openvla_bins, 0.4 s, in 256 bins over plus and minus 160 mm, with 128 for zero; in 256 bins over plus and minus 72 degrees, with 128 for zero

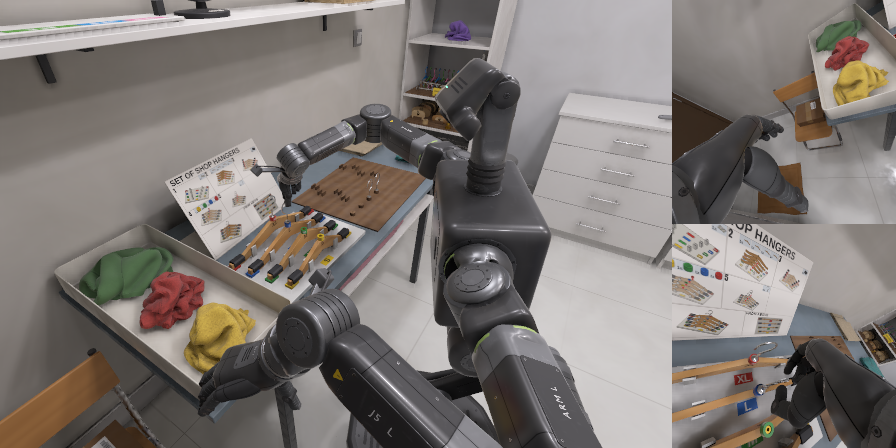R -161 -69 1187, -1 82 57, -27 -55 79, 9, tips 18 30 106, 18 64 108, 7 44 74, -10 40 66, -21 39 60. L -118 253 536, 0 82 57, 98 10 -15, 96, tips 15 12 123, 21 -106 124, 4 -106 125, -13 -107 122, -28 -104 102. Base. Camera 806, 0 -82 -57

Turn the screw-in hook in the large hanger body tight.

126 126 128 129 63 82 28 128 127 128 128 128 128 128 128 128 128 128 128 128 128 128 128 128 128 128 128 128 255 128 128 128 128 128 128 128 128 128 128 128 128 128 128 128 128 128 128
